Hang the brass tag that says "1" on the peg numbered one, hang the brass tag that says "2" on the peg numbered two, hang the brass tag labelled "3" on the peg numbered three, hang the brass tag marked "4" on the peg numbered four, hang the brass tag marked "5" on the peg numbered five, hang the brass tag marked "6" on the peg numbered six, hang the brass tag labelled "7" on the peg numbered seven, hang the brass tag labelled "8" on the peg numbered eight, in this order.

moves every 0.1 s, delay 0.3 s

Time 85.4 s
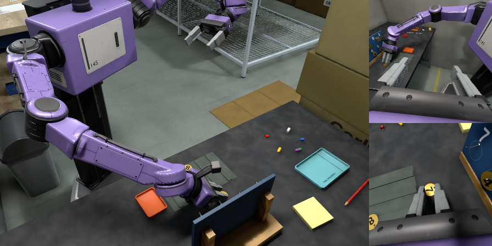C540 R529674375566569530542500409021e417612385 L512605475437537432432514572094e507572585

R522500508499514502500
R517504506499512501500
R510506503
R503506500500503500500
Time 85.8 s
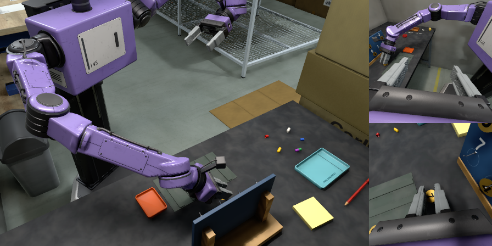C540 R533672376567570524533500406021e418609386 L512605475437537432432514572094e507572585

R499505499
R495503498
R491502497500501500500
R487501494
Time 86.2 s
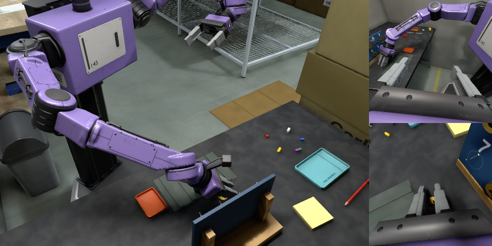C540 R536674378569570518525500403021e422607388 L512605475437537432432514572094e507572585

R486501492500501500500
R485501490500501500500
R484501489500502499500
R480501486500503499500
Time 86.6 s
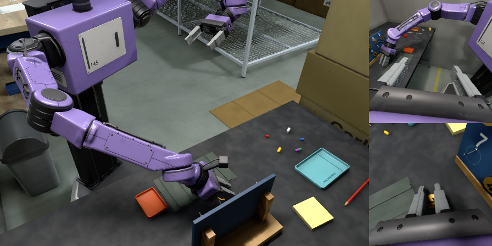C540 R534674377569570517524500403021e420606387 L512605475437537432432514572094e507572585

R476501484500503499500e476499488
R473501481500503499500
R472501481501504499500
R471501480501504499500
